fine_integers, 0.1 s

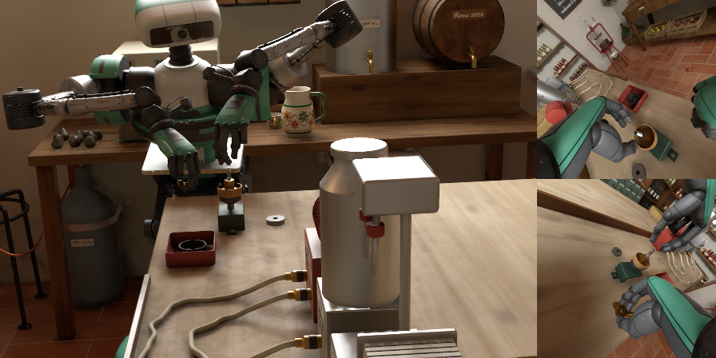R 442 49 73, -1 0 -100, 68 73 -1, 13, tips 16 30 124, 24 59 126, 7 56 125, -10 43 56, -22 42 51. L 542 169 166, 0 0 -100, -94 35 0, 31, tips 15 -24 124, 24 -70 126, 6 -70 126, -10 -40 65, -21 -40 59. Base. Camera 2283 372 640, -95 -6 -29, -6 100 -4
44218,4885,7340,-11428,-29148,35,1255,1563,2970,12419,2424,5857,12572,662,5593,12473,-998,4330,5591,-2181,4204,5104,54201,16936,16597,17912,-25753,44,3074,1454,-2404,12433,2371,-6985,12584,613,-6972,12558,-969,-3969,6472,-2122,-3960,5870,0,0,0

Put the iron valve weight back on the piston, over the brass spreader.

44222,4909,7347,-11429,-29148,42,0,1747,3772,12215,2268,5123,12336,667,5558,12460,-1013,4298,5582,-2116,4120,5178,53952,18940,17154,17897,-25738,40,4899,1459,-1446,12428,2370,-7829,12580,663,-7892,12556,-970,-3944,6545,-2122,-3860,5970,5,-5,-2
